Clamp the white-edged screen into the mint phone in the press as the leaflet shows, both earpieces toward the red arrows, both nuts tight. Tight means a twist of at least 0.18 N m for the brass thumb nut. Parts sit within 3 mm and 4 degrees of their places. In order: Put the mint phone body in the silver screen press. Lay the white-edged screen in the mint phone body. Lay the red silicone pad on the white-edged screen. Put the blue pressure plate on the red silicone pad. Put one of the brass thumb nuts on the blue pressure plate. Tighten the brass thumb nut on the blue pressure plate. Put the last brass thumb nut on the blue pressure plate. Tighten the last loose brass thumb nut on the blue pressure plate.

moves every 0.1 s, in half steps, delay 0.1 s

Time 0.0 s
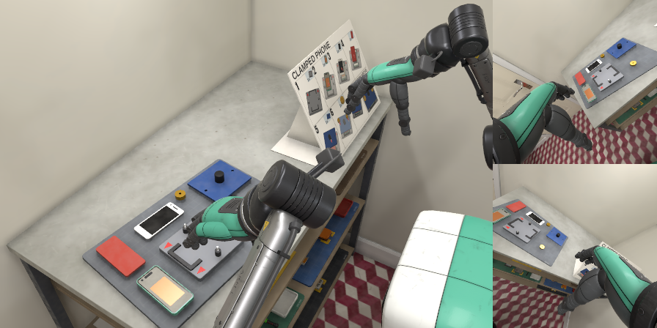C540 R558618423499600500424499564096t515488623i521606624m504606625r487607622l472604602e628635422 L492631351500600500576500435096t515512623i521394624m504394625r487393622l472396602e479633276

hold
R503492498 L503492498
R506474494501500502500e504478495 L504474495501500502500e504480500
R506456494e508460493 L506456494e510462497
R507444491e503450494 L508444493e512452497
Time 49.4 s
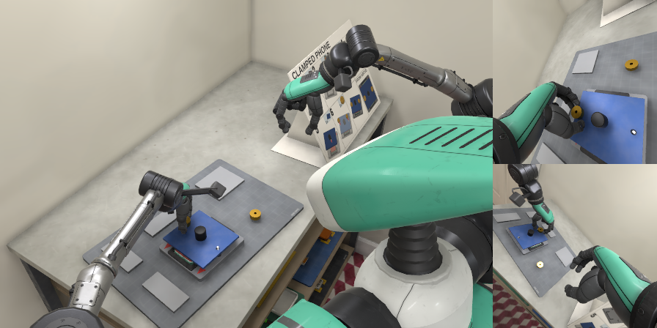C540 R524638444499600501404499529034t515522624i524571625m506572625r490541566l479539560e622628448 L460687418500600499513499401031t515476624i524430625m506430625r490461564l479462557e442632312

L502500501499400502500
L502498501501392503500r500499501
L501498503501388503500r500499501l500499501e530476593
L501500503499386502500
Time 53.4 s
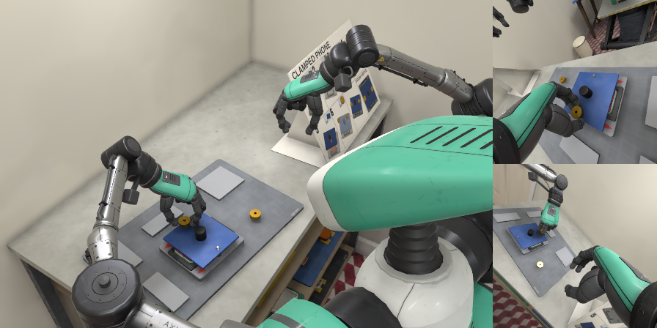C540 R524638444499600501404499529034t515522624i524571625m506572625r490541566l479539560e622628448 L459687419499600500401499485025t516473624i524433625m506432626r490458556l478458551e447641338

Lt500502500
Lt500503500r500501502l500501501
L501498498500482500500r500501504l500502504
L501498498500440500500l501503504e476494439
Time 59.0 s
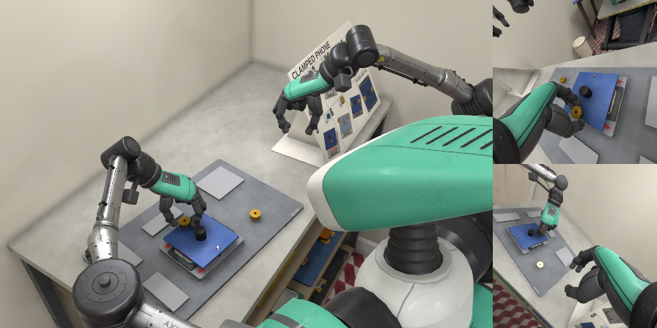C540 R524638444499600501404499529034t515522624i524571625m506572625r490541566l479539560e622628448 L459687419500600500401500485031t516476624i524429626m507429626r490458556l478458551e447641338

L500500500500476500500r500501506l501502505
L501500498500430500500m500500499l500501503e473492432
L501498496500398500500t500501500r500500503l500500502
L499496494502386501500r500500502l500500503
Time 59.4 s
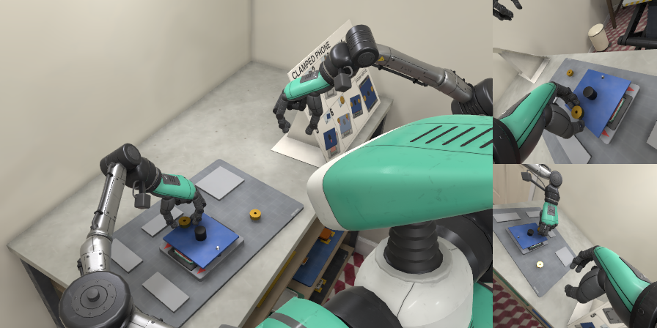C540 R524638444499600501404499529034t515522624i524571625m506572625r490541566l479539560e622628448 L459687419499600499412499453032t515476624i524429626m506429625r490460562l478460555e445640332

L501498498502390501500r500500502e486466419
L503498499503402499500r500500502
L503498499503410499500r500500502l500500502e502454461
L503498499502414501500r500500502
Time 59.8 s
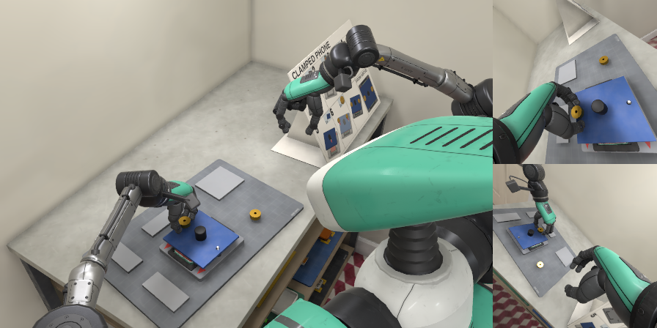C540 R524638444499600501404499529034t515522624i524571625m506572625r490541566l479539560e622628448 L459687418500600499469499405033t515477624i524429626m506429625r490460564l478460558e442634315

L501498498502416501500
L503498499500414500500l501501501e512458515
L503498499500408500500
L502498501499404502500e520460554
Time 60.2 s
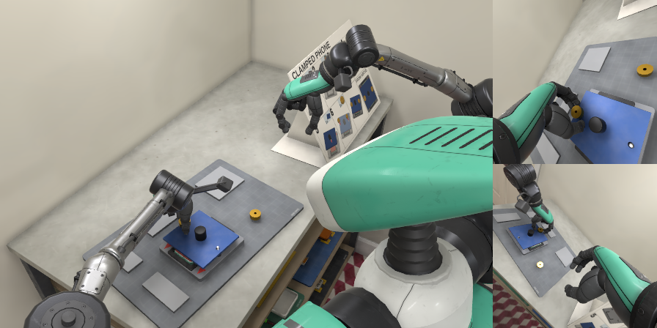C540 R524637444499600501404499529034t515522624i524571625m506572625r490541566l479539560e622628448 L460687418501600499532499405033t515477624i524429626m506429625r490460566l479461560e444625313

L501500503499396502500
L501500503499388502500
L501498503498386503500e541484601
L502498501498386503500
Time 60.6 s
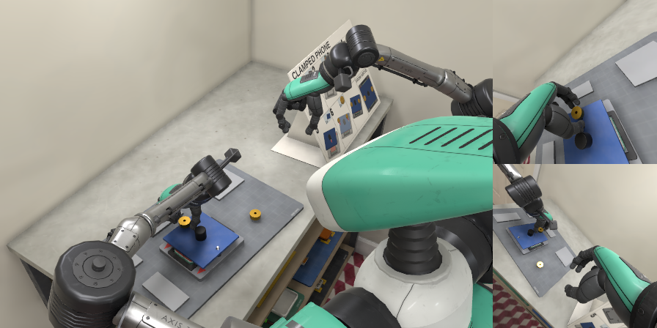C540 R524638444499600501404499529034t515522624i524571625m506572625r490541566l479539560e622629448 L460687418502600500590498455033t515477624i524429626m506429625r490460566l479461560e448619328

L502498501499386502500e549504594
L503500499497386501500e552508589
L503500499497386501500e557502580
L502500501497386501500t500498500i500504499m500502500
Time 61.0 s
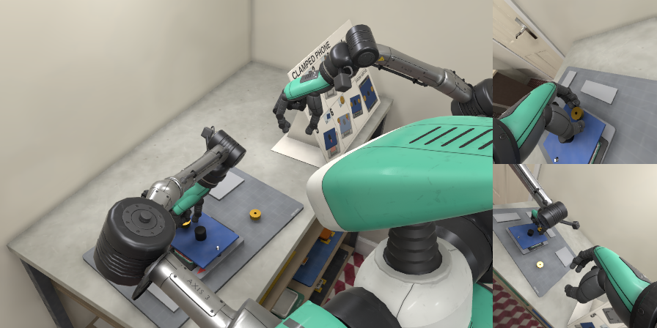C540 R524637444499600501404499529034t515522624i524571625m506572625r490541566l479539560e622628448 L459687419501600500593499538033t515477624i524429626m507429625r490460566l479461560e458619347

L500500500498386499500t500495500i500507499m500504500e548524562
L500500500498392499500i500506500m500504500e540526548
L500496500500430500500t500496500i500504500m500504500
L503500499500478500500t499500500i500499500m499500500
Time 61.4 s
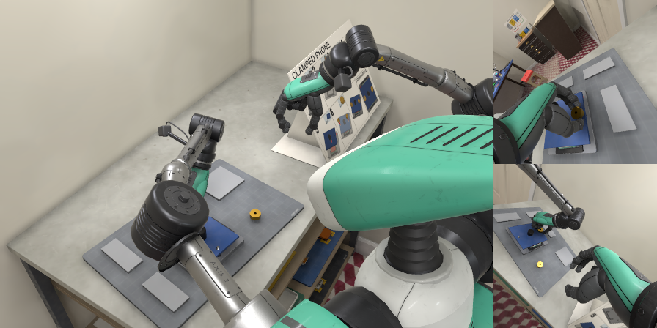C540 R524638444499600501404499529034t515522624i524571625m506572625r490541566l479539560e622628448 L459687419500600499537501593024t515473624i524435626m507433625r490460566l479461560e467623361

L503500499500538500500t500496499i499501499m500502499r500500499l500499499
L503500499500584500500t501492498i499504499m500503499r500500497l500500497e484460470
L501498498500606500500t501491498m500504499l501500497
L499498497500610500500i499506499m500504499r500500497l501500497
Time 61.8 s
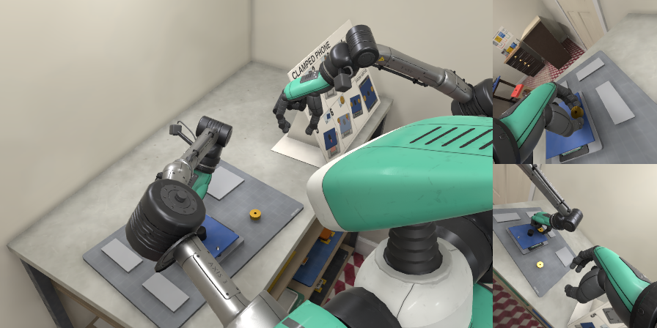C540 R524638444499600501404498529034t515522624i524571625m506572625r490541566l479539560e622629448 L460687419500600499575500566022t516471624i524435625m506434625r490460564l479461558e465618356

L501498498500610500500t500490498i499506499m500505499r500500497l501499497
L501498498500608500500r500500497
L499498497498608499500t500489497i500506498r500500497l500500498
L499498497498610499500r500500497l500500498e454494413
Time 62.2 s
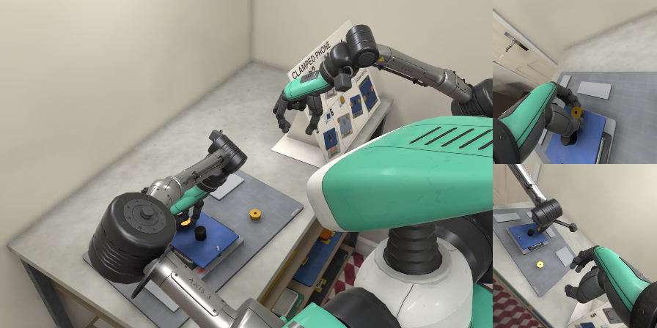C540 R524638444499600501404498529034t515522624i524571625m506572625r490541566l479539560e622629448 L460687419501600499600499501021t516471624i523435626m506435625r490460561l479460555e458614345

L499498497500610500500
L499498497501608498500r500499498l500499498e459516409
L499500497501606498500
L499498497501604498500e473528425
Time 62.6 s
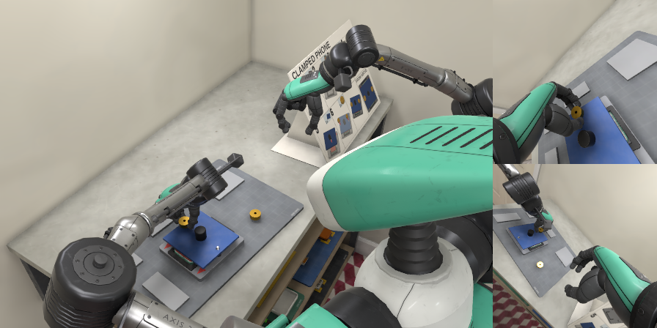C540 R524638444499600501404499529034t515522624i524571625m506572625r490541566l479539560e622628448 L460687418500600498569498427021t516470624i524435625m506434625r491459558l479460552e449615326

L498498499501596498500m500505498r499499499l500499499
L498498499501586498500
L498498499501582498500
L497498501499580497500t500491498m500506498r500499499
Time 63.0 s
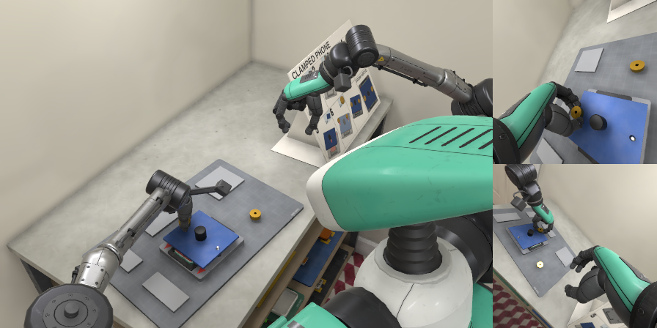C540 R524638444499600501404499529034t515522624i524571625m506572625r490541566l479539560e622628448 L460687418499600499506499400020t515470624i524435625m506434625r490458557l478459551e445622313

L497500501499580497500e486568510
L497500501499586497500e489588528
L496500499499598497500
L497500501499606497500
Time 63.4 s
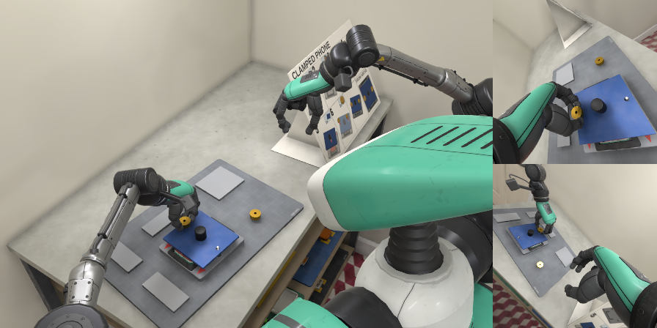C540 R524638444499600501404499529034t515522624i524571625m506572625r490541566l479539560e622628448 L459687418499600499446499416021t515471624i524435625m506435625r490458556l478459551e442635315

L499500502498610499500
L499500502498598499500t500495498i499504499m500503499
L500500500498570499500t500499500i500501500m500501500
L500500500498540499500t500501500i500499500m500499500
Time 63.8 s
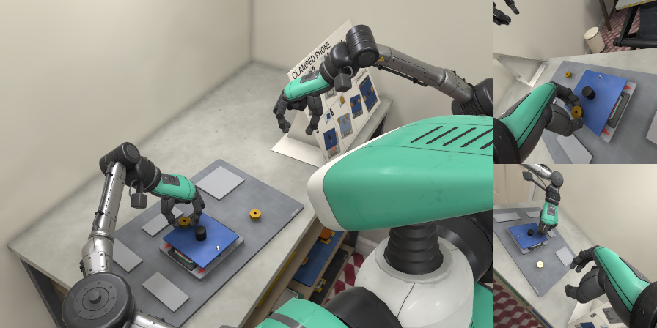C540 R524638444499600501404499529034t515522624i524571625m506572625r490541566l479539560e622628448 L459687419500600500404500473021t516471624i524435625m506434625r490458556l478459551e445642333

Lt499501500i500498500m500498500
L498500499499504502500t499502500i500498500m500498500
Lt499503500i500498500m500497500
Lt500503500i500497500m500496500
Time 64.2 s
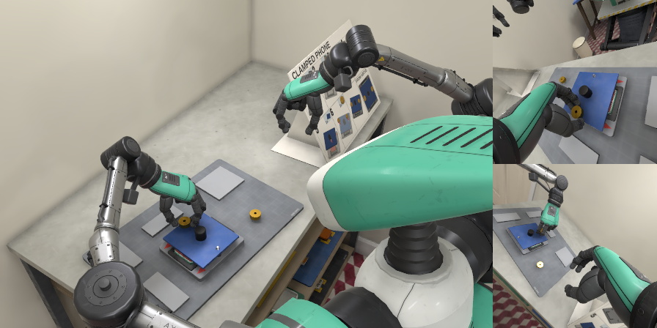C540 R524638444499600501404499529034t515522624i524571625m506572625r490541566l479539560e622628448 L459687419500600499401500485026t516473624i525432625m506432625r490458556l478459551e448643338

Li500498500
L503498499500486500500t500502500m500499500r500500503l500500502
L501498498500444500500m500501500r500501504l500501503e476492441
L499498497502406501500i499500500r500503504l501502506
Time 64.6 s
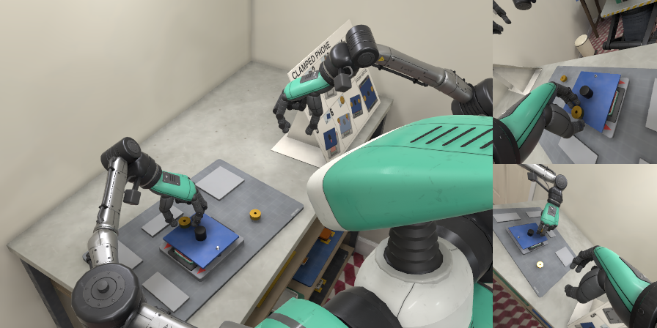C540 R524638444499600501404499529034t515522624i524571625m506572625r490541566l479539560e622628448 L459687419500600499403499476031t515476624i525430625m506429625r490458558l478459552e447643337

L501498496502388501500r500501505
L502498497502388501500r500500504l500500503e481474409
L504498498503396499500r500499503l500500502
L503498499503406499500r500500502l500500502
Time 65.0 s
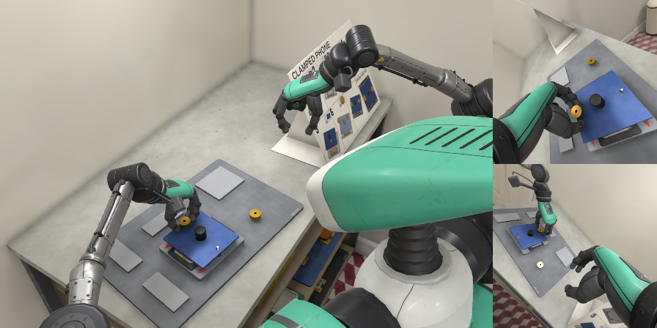C540 R524638444499600501404499529034t515522624i524571625m506572625r490541566l479539560e622629448 L459687418499600499457498410031t515476624i524430625m506430625r490459564l478460558e442637315

L503498499501410498500r500500502
L503498499500412500500
L503498499502410501500r500500501l500501501
L503500499502406501500
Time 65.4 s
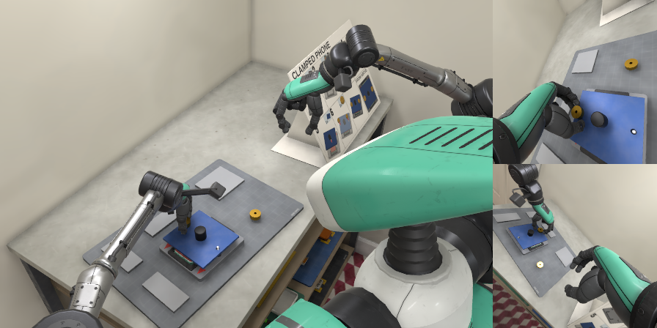C540 R524638444499600501404499529034t515522624i524571625m506572625r490541566l479539560e622629448 L460687418501600499522499402031t515476624i524430625m506430625r490459566l479461559e442632313

L502500501499400502500
L501500503499392502500
L501498503499388502500e528476592
L502498501498386503500
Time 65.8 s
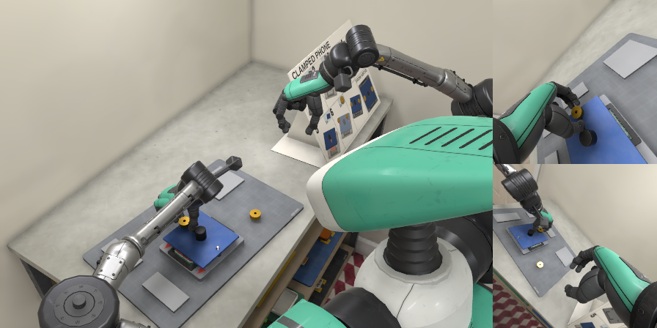C540 R524638444499600501404499529034t515522624i524571625m506572625r490541566l479539560e622628448 L460687418502600500584498446031t515476624i524430625m506430625r490460566l478461560e445628327

L502498501498386503500
L503502499497386501500e552488596
L502502501497386501500e568458590
L502498501496386502500e581442584
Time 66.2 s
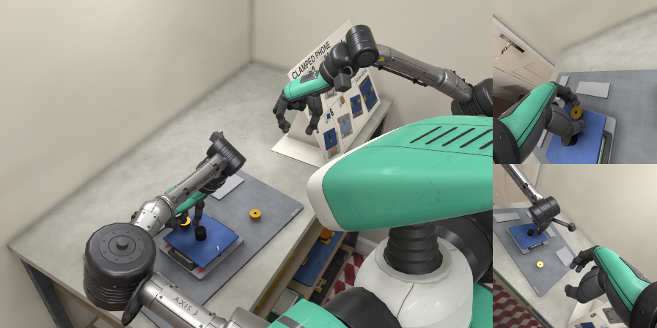C540 R524638444499600501404499529034t515522624i524571625m506572625r490541566l479539560e622628448 L460688419501600500599499517031t515476624i524430625m506430625r490460566l478461560e452627343

L502494501499386502500t500498500i500502500m500502500e571470570
L499494502499386502500t500495500i500505500m500505500
L499498502498392499500i500505500m500505500e542526549
L500502500498430499500t500495500i500505500m500505500
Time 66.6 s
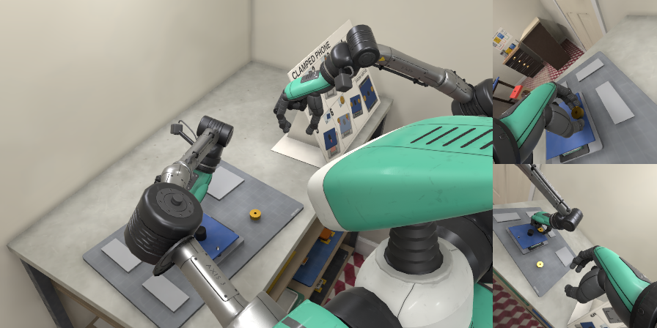C540 R524638444499600501404498529034t515522624i524571625m506572625r490541566l479539560e622629448 L459687419500600499552501585025t515473624i524433625m506433626r490460566l478461560e465622358

L503498499500478500500t500498499i500501499m500501499l501500499
L504500498500536500500t500494498i499502499m500504498r500500498l501499498e494480487
L501500498500584500500t500490497i499504498m500505497r500500497l501500497
L501498498500606500500t500491498l501500497
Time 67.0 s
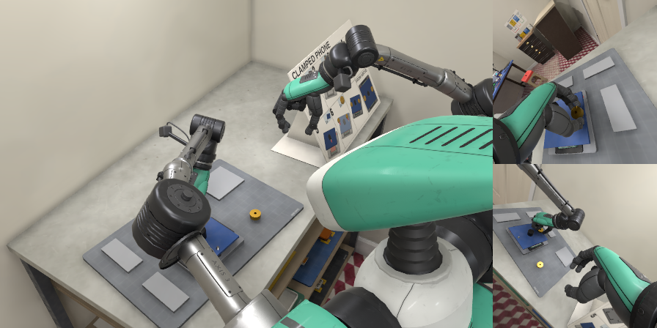C540 R524638444499600501404499529034t515522624i524571625m506572625r490541566l479539560e622628448 L459687419500600499559501580022t516471624i523434625m506434625r490460564l479461558e467620359

L501498498500610500500t499491498i500506499m500505499r500500497e468456443
L501498498500610500500i500505499r500500497l500500497
L501498496498610499500
L499498497498610499500r500500497l500500498
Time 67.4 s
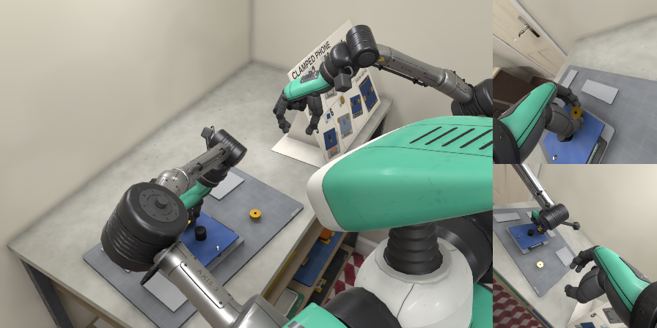C540 R524638444499600501404498529034t515522624i524571625m506572625r490541566l479539560e622629448 L460687419501600499599500511021t516471624i524435625m507434625r490460561l479461555e459613345

L499498497500608500500l500499498
L499498497501608498500r500499497l500499498e451510406
L499498497501610498500
L499498497501608498500e463526411
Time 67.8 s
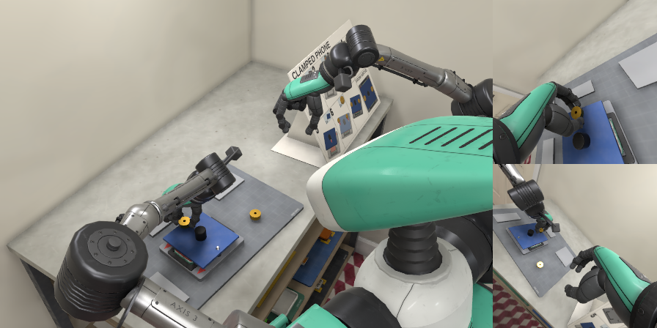C540 R524638444499600501404499529034t515522624i524571625m506572625r490541566l479539560e622629448 L460687418500600498582499443021t516471624i524435625m507434626r490459558l479460553e452613331

L498498496501604498500r499499499l500499499
L498498496501596498500e479530444
L497500498501586498500
L497498501501582498500m499506498r500499499l500499499
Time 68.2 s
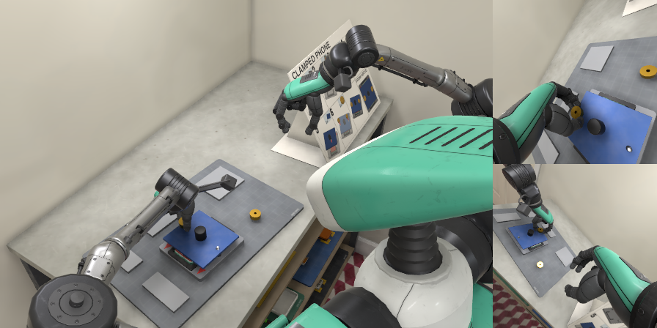C540 R524638444499600501404499529034t515522624i524571625m506572625r490541566l479539560e622628448 L460687418499600498521499402021t516470624i524434625m507433626r490458557l478459552e446619315

L497498501501580498500
L496500499499580497500e485572509
L496500502499586497500e488590530
L494500501498596496500
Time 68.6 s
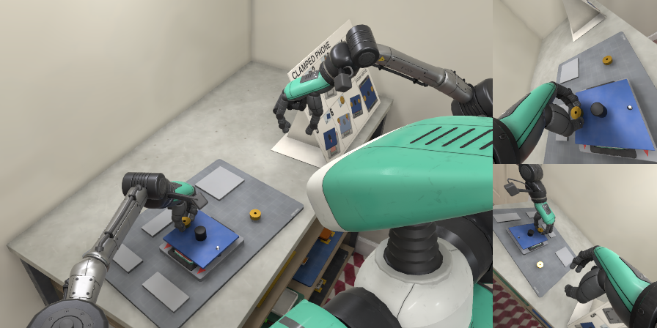C540 R524637444499600501404498529034t515522624i524571625m506572625r490541566l479539560e622628448 L460687418498600499461499408021t516470624i524435625m506434626r490458556l478458551e442630314

L496500502498606496500
L496500502499610497500t497491497r500499500
L499500502499596497500t498495499i499503500m500503499
L499500502499568497500t499500500i500501500m500501500r500501500
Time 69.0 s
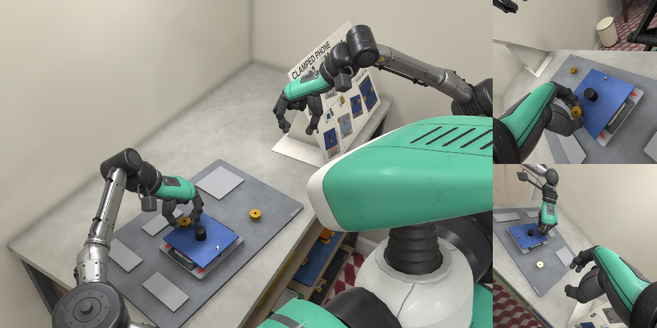C540 R524638444499600501404498529034t515522624i524571625m506572625r490541566l479539560e622628448 L459687418499600500408499461021t517470624i524435625m506434626r490457556l478458551e444641328

L499500502498540499500t500501500i500499500m500499500r500501500
L500500500t500501500i500498500m500498500
Lt500502500m500497500
L501500498498500499500t500503500i500498500m500497500
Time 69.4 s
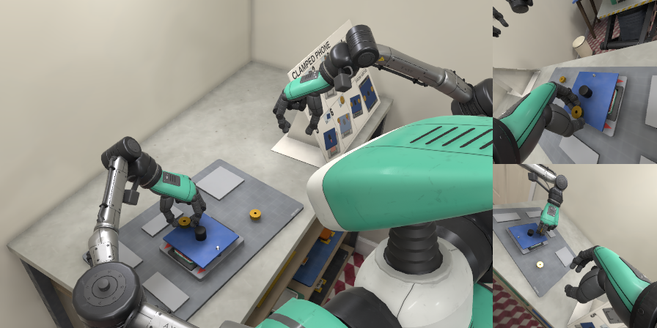C540 R524638444499600501404499529034t515522624i524571625m506572625r490541566l479539560e622628448 L459687419499600500401499485025t517472624i524432625m506432626r490458556l478458551e447642338

Li500498500m500497500
Lt499502500r500500502l500501501
L500500500500478500500t499502500r500501504l500502504e490494482
L500500500499434502500t498502500l500501503
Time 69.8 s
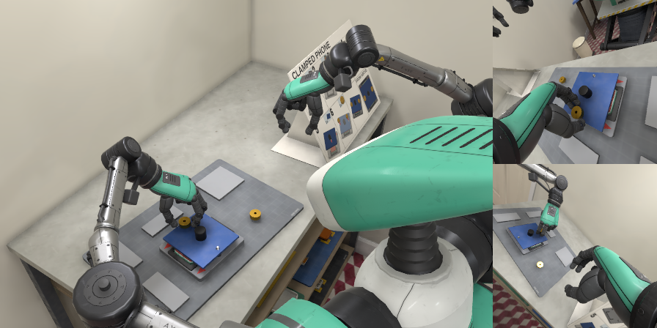C540 R524638444499600501404499529034t515522624i524571625m506572625r490541566l479539560e622628448 L459688419500600499402500479030t517475624i524430625m506429626r490458558l478459552e447642337

L498498496500400500500r500501506l501501505
L499496494502388501500e473480399
L502496497502390501500m501501500r500501505l500500503
L504496498503398499500r500500502l500500502
